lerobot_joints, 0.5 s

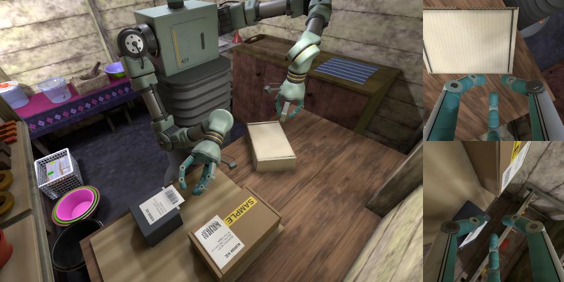R joints 19 3 -24 112 -12 -133 104, 499 -303 942, 42 -83 -37, 17 -33 93, 36, tips 0 -26 147, 22 13 147, -23 13 147. L joints 106 35 -119 108 122 -78 84, 465 164 954, -3 -5 -100, -100 10 3, 31, tips 0 24 147, 21 -11 146, -21 -12 146. Torso joints 396. Base. Camera 809 -439 1435, -60 42 -68, 62 78 -6
{"right_j1.pos": 19.3, "right_j2.pos": 2.6, "right_j3.pos": -24.0, "right_j4.pos": 111.8, "right_j5.pos": -12.1, "right_j6.pos": -133.3, "right_j7.pos": 104.3, "right_grip.pos": 25, "right_thumb_x.pos": 0.0, "right_thumb_y.pos": -26.1, "right_thumb_z.pos": 146.7, "right_index_x.pos": 22.5, "right_index_y.pos": 12.9, "right_index_z.pos": 146.5, "right_middle_x.pos": -22.6, "right_middle_y.pos": 13.5, "right_middle_z.pos": 146.9, "left_j1.pos": 106.2, "left_j2.pos": 34.9, "left_j3.pos": -119.0, "left_j4.pos": 108.4, "left_j5.pos": 121.7, "left_j6.pos": -77.6, "left_j7.pos": 84.2, "left_grip.pos": 22, "left_thumb_x.pos": 0.0, "left_thumb_y.pos": 23.8, "left_thumb_z.pos": 147.0, "left_index_x.pos": 20.8, "left_index_y.pos": -11.5, "left_index_z.pos": 146.2, "left_middle_x.pos": -20.5, "left_middle_y.pos": -11.6, "left_middle_z.pos": 146.2, "t1.pos": 396.4, "forward.pos": 0.0, "left.pos": 0.0, "turn_left.pos": 0.0}

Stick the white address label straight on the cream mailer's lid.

{"right_j1.pos": 21.3, "right_j2.pos": 0.8, "right_j3.pos": -25.0, "right_j4.pos": 106.8, "right_j5.pos": -7.5, "right_j6.pos": -146.1, "right_j7.pos": 117.9, "right_grip.pos": 25, "right_thumb_x.pos": 0.0, "right_thumb_y.pos": -26.0, "right_thumb_z.pos": 146.7, "right_index_x.pos": 22.4, "right_index_y.pos": 12.8, "right_index_z.pos": 146.6, "right_middle_x.pos": -21.6, "right_middle_y.pos": 12.5, "right_middle_z.pos": 146.9, "left_j1.pos": 106.2, "left_j2.pos": 34.9, "left_j3.pos": -119.0, "left_j4.pos": 108.4, "left_j5.pos": 121.7, "left_j6.pos": -77.7, "left_j7.pos": 84.1, "left_grip.pos": 22, "left_thumb_x.pos": 0.0, "left_thumb_y.pos": 23.7, "left_thumb_z.pos": 147.0, "left_index_x.pos": 21.1, "left_index_y.pos": -11.5, "left_index_z.pos": 146.3, "left_middle_x.pos": -20.9, "left_middle_y.pos": -11.7, "left_middle_z.pos": 146.3, "t1.pos": 396.1, "forward.pos": 0.0, "left.pos": 0.0, "turn_left.pos": 0.0}
